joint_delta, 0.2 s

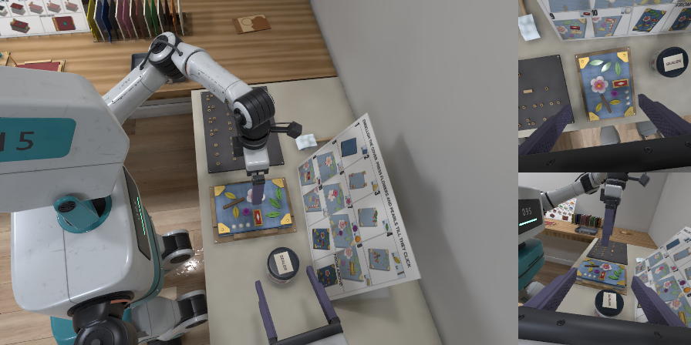R joints 88 85 -80 101 -20 73 -76, 406 -241 185, 7 95 -31, 100 -7 0, 105. L joints 118 14 -87 83 -64 102 61, 427 26 181, 0 0 -100, -19 -98 0, 128. Torso joints 207. Base. Camera 284 -343 898, 20 45 -87, 94 -35 3

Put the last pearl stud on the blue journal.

done
